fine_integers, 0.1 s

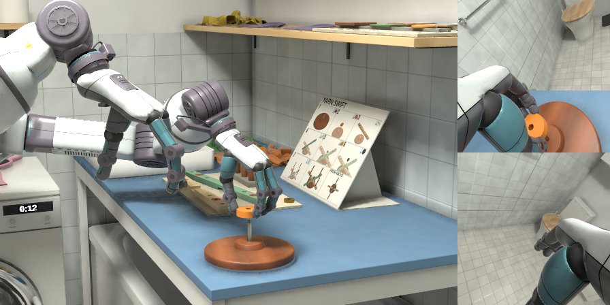R 640 -609 291, 0 0 -100, 87 -49 0, 119, tips 21 -14 152, 30 130 154, 6 130 155. L 814 -167 120, 1 0 -100, -87 50 -1, 42, tips 22 -26 153, 30 -86 154, 6 -90 154. Camera 795 -1773 547, -1 98 -19, 100 1 -1
64009,-60911,29069,-27093,-15873,-97,11900,2131,-1356,15192,2994,12956,15361,575,13024,15452,81374,-16712,12017,-15657,27174,-53,4193,2173,-2557,15299,3036,-8586,15437,595,-8994,15400

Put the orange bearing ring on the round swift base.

64016,-60923,29065,-27095,-15872,-97,11900,2125,-1353,15192,2996,12954,15362,572,13022,15453,81263,-16552,11517,-15657,27179,-35,2668,2373,-5657,14499,2937,-6686,14937,595,-7894,15100
